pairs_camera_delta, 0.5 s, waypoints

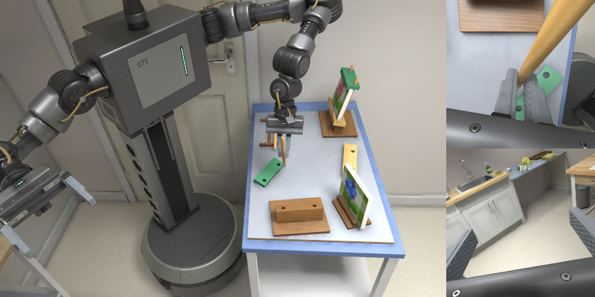R -278 127 560, 78 46 -43, -63 61 -49, 110. L 193 15 1056, 4 92 38, -97 -6 24, 10. Camera 894, -11 -74 -66

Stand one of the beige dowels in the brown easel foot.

R: position x=+0 y=+0 z=+0 rotation rx=+0.0 ry=+0.1 rz=+0.1 | L: position x=-20 y=+65 z=-98 rotation rx=-34.6 ry=+0.7 rz=+8.7 grip=-10
